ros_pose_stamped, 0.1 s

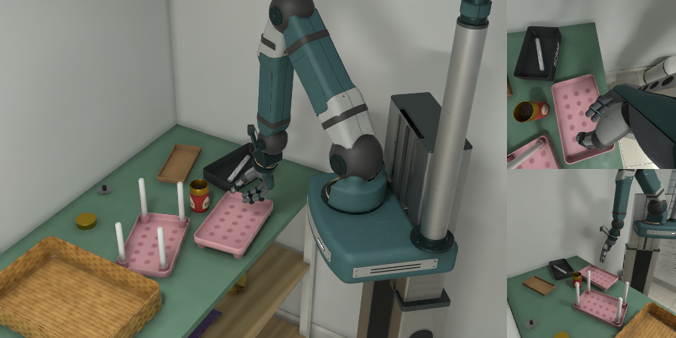R 261 -322 145, 71 -20 -67, -70 -19 -69, 32, tips 15 22 125, 21 69 126, 4 69 126. Base. Camera 495 1220 1289, -14 -81 -56, -99 17 0
pose: {position: {x: 0.2614, y: -0.3221, z: 0.1448}, orientation: {x: -0.679, y: 0.612, z: -0.364, w: 0.180}}
gripper: {position: 0.0320}
thumb: {thumb_x: 0.0152, thumb_y: 0.0218, thumb_z: 0.1245}
index: {index_x: 0.0211, index_y: 0.0686, index_z: 0.1255}
middle: {middle_x: 0.0041, middle_y: 0.0690, middle_z: 0.1256}
base: {forward: 0.0000, left: 0.0000, turn_left: 0.000}

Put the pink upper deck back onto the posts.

pose: {position: {x: 0.2315, y: -0.3113, z: 0.1087}, orientation: {x: -0.559, y: 0.746, z: -0.315, w: 0.179}}
gripper: {position: 0.0242}
thumb: {thumb_x: 0.0152, thumb_y: 0.0248, thumb_z: 0.1245}
index: {index_x: 0.0211, index_y: 0.0649, index_z: 0.1255}
middle: {middle_x: 0.0041, middle_y: 0.0658, middle_z: 0.1255}
base: {forward: 0.0000, left: 0.0000, turn_left: 0.001}
